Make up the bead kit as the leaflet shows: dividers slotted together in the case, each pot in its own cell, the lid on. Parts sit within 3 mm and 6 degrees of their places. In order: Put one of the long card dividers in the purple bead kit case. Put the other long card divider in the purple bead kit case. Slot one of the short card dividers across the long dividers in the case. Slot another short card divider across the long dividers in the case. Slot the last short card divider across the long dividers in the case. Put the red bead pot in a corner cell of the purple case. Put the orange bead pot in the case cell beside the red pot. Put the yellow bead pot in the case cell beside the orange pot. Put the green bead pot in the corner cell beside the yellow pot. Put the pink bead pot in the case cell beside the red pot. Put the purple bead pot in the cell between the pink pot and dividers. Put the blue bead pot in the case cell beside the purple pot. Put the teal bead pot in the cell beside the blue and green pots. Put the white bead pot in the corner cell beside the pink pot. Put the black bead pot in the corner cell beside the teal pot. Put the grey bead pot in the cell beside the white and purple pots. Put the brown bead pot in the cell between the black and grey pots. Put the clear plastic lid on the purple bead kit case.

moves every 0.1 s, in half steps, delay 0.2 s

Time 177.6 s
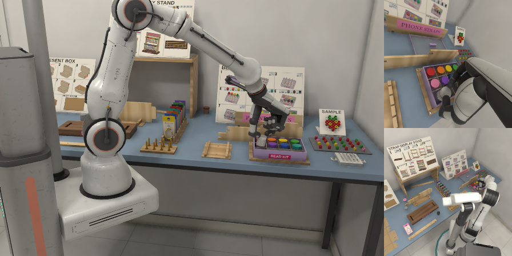C520 R569618548494600498585506552013t524541655i525588657m509562595r486559585l470557577e460505496

R498524499
R498524499
R501524498
R498522499
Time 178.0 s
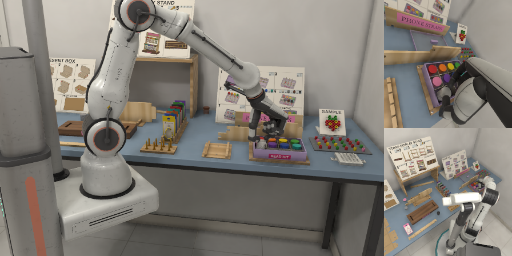C520 R569623548495600496585507552013t524541655i525588657m509562595r486559585l470557577e462506497

R498520499
R498512499m500500501r500500501l500500501
R499506497500500500500
R498502499
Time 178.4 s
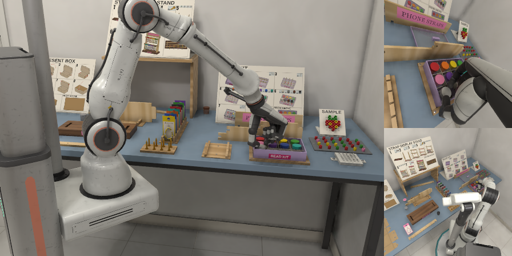C520 R569628548495600496586507551013t524541655i525588657m509562596r486559585l470557577e464507498

hold
R498498499
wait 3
R497498501
hold
hold
